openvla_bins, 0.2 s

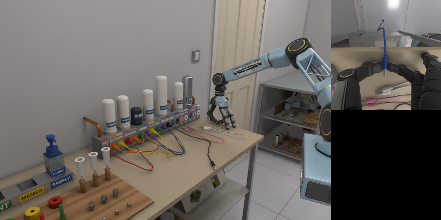R 334 80 1618, -3 98 22, 69 18 -70, 8, tips 0 -18 158, 30 100 173, 0 13 160, -30 95 176. Base. Camera 1415, 0 -95 -33

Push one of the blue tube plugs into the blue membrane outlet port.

128 128 128 128 128 128 0 128 128 128 128 128 128 128 128 128 128 128 128 128 128 128
